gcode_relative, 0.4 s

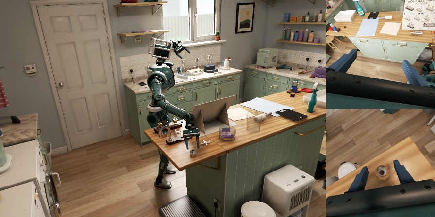R 438 -779 959, 19 -53 -83, -94 -35 1, 62. L 205 431 1379, 73 -37 -57, -63 -69 -36, 110. Base. Camera 620 -2129 1811, -25 89 -38, 97 24 -6

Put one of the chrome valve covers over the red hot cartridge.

T1 G91 G1 X-1.6 Y6.2 Z-41.1
